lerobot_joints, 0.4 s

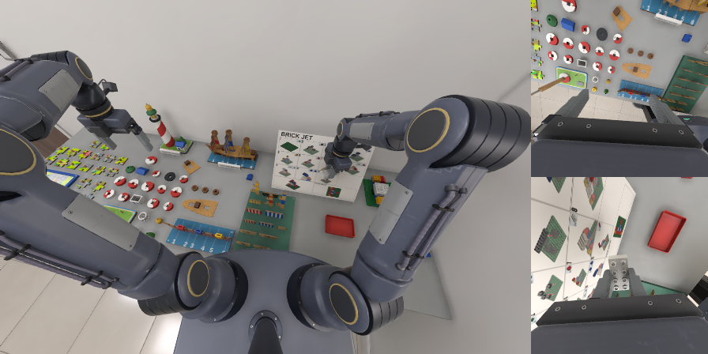R joints -17 34 -24 97 -9 51 78, 485 -233 217, 1 1 -100, -97 -25 -1, 31. L joints 10 12 -16 77 -15 83 -24, 416 455 397, 0 0 -100, 0 -100 0, 110. Torso joints 563. Base. Camera 44 5 805, 56 3 -83, 6 -100 0
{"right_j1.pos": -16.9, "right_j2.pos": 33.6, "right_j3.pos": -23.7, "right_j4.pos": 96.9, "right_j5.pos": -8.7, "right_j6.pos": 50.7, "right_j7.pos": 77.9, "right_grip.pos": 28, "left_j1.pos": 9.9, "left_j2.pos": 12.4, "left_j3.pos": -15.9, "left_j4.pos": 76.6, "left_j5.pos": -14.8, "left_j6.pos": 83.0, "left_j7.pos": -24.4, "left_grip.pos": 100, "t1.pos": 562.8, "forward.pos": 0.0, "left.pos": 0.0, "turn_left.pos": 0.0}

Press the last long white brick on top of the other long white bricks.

{"right_j1.pos": -5.5, "right_j2.pos": 32.9, "right_j3.pos": -26.2, "right_j4.pos": 88.6, "right_j5.pos": -6.3, "right_j6.pos": 55.4, "right_j7.pos": 70.0, "right_grip.pos": 0, "left_j1.pos": 9.9, "left_j2.pos": 12.4, "left_j3.pos": -15.9, "left_j4.pos": 76.6, "left_j5.pos": -14.9, "left_j6.pos": 83.0, "left_j7.pos": -24.4, "left_grip.pos": 100, "t1.pos": 562.8, "forward.pos": 0.1, "left.pos": 0.2, "turn_left.pos": 0.0}
